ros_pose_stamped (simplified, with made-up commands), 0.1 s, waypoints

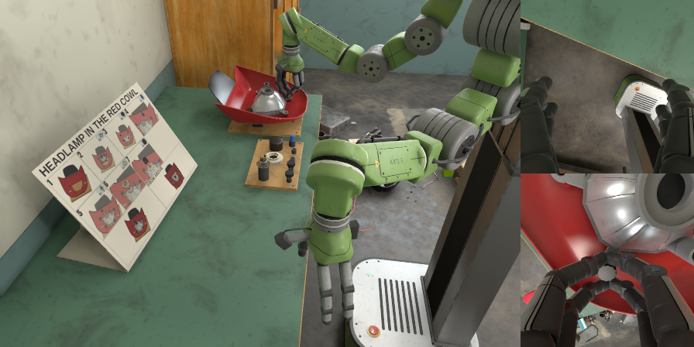R 519 -370 57, 1 0 -100, 93 -37 1, 0, tips 18 -5 145, 18 5 145, -18 6 146, -18 -4 144. L 362 505 126, 0 0 -100, 36 -93 0, 126, tips 18 74 147, 18 -74 147, -18 -74 147, -18 74 147. Base. Camera 386 979 730, 14 -78 -61, -99 -17 -2
right_pose: {position: {x: 0.5195, y: -0.3704, z: 0.0567}, orientation: {x: 0.828, y: 0.561, z: 0.002, w: 0.004}}
right_gripper: {position: 0.0000}
right_thumb: {thumb_x: 0.0182, thumb_y: -0.0051, thumb_z: 0.1446}
right_index: {index_x: 0.0184, index_y: 0.0049, index_z: 0.1455}
right_middle: {middle_x: -0.0184, middle_y: 0.0058, middle_z: 0.1461}
right_ring: {ring_x: -0.0184, ring_y: -0.0039, ring_z: 0.1437}
left_pose: {position: {x: 0.3618, y: 0.5055, z: 0.1260}, orientation: {x: -0.983, y: -0.181, z: -0.001, w: 0.001}}
left_gripper: {position: 0.1261}
left_thumb: {thumb_x: 0.0184, thumb_y: 0.0740, thumb_z: 0.1466}
left_index: {index_x: 0.0184, index_y: -0.0741, index_z: 0.1465}
left_middle: {middle_x: -0.0184, middle_y: -0.0741, middle_z: 0.1465}
left_ring: {ring_x: -0.0184, ring_y: 0.0741, ring_z: 0.1465}
base: {forward: 0.0000, left: 0.0000, turn_left: 0.000}

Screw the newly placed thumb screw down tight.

right_pose: {position: {x: 0.5192, y: -0.3674, z: 0.0559}, orientation: {x: 0.824, y: 0.566, z: 0.000, w: 0.002}}
right_gripper: {position: 0.0035}
right_thumb: {thumb_x: 0.0182, thumb_y: -0.0139, thumb_z: 0.1463}
right_index: {index_x: 0.0184, index_y: 0.0132, index_z: 0.1462}
right_middle: {middle_x: -0.0184, middle_y: 0.0133, middle_z: 0.1459}
right_ring: {ring_x: -0.0184, ring_y: -0.0131, ring_z: 0.1461}
left_pose: {position: {x: 0.3619, y: 0.5063, z: 0.1256}, orientation: {x: -0.983, y: -0.181, z: -0.001, w: 0.000}}
base: {forward: -0.0001, left: -0.0003, turn_left: 0.000}
